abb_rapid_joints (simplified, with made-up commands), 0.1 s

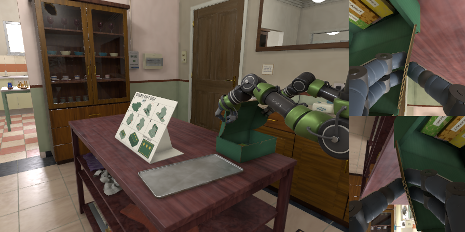R joints -11 -6 118 -26 -64 -98, 564 -136 186, 53 36 -76, -57 82 -1, 0, tips 0 -8 144, 12 4 145, -12 7 146. L joints -8 -6 118 -23 -62 -101, 567 147 185, 53 -37 -76, 59 81 1, 0, tips 0 7 144, 12 -6 146, -12 -8 146. Torso joints 694. Base. Camera -118 848 431, 83 -51 -24, -53 -85 1
T_ROB_R: MoveAbsJ [-11.0,-6.2,118.5,-26.2,-63.8,-97.6], v10, fine, tool0;
T_ROB_R: g_MoveTo 0.0;
T_ROB_R: Set_thumb [0.0,-8.1,143.8];
T_ROB_R: Set_index [11.5,4.3,144.9];
T_ROB_R: Set_middle [-11.5,7.3,146.1];
T_ROB_L: MoveAbsJ [-8.3,-6.1,118.2,-22.9,-61.8,-101.3], v10, fine, tool0;
T_ROB_L: g_MoveTo 0.0;
T_ROB_L: Set_thumb [0.0,6.7,144.3];
T_ROB_L: Set_index [11.5,-6.1,146.1];
T_ROB_L: Set_middle [-11.5,-7.8,146.4];
Set_torso [693.8];
Set_base [0.0,0.0,0.0];

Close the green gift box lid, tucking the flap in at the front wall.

T_ROB_R: MoveAbsJ [-14.2,-6.4,118.5,-31.4,-68.9,-86.7], v300, fine, tool0;
T_ROB_R: g_MoveTo 0.3;
T_ROB_R: Set_thumb [0.0,14.9,130.8];
T_ROB_R: Set_index [11.5,-13.0,135.3];
T_ROB_R: Set_middle [-11.5,-13.7,134.1];
T_ROB_L: MoveAbsJ [-11.4,-6.5,118.4,-28.5,-66.5,-90.1], v300, fine, tool0;
T_ROB_L: Set_thumb [0.0,-18.3,128.6];
T_ROB_L: Set_index [11.5,13.7,135.3];
T_ROB_L: Set_middle [-11.5,15.1,134.4];
Set_base [0.0,0.1,0.0];
